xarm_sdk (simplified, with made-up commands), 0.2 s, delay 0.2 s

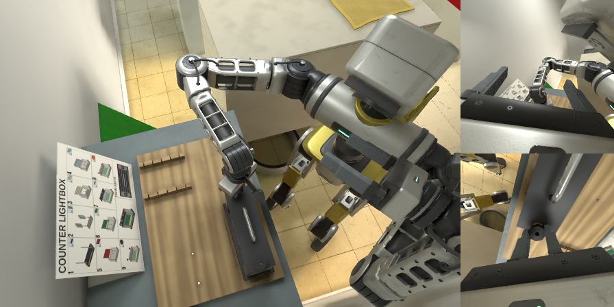R 361 -162 1039, 0 0 -100, 100 9 0, 28. L 297 18 1430, 0 -100 -6, -84 3 -53, 110. Base. Camera 576 43 1845, -31 -34 -89, -69 72 -3
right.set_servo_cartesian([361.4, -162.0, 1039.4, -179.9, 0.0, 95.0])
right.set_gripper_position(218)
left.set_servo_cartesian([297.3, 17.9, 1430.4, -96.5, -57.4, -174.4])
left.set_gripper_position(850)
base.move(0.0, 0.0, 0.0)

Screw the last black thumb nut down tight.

right.set_servo_cartesian([362.0, -160.2, 1039.3, -179.9, 0.1, 42.6])
right.set_gripper_position(9)
left.set_servo_cartesian([297.7, 18.4, 1430.3, -96.5, -57.5, -174.4])
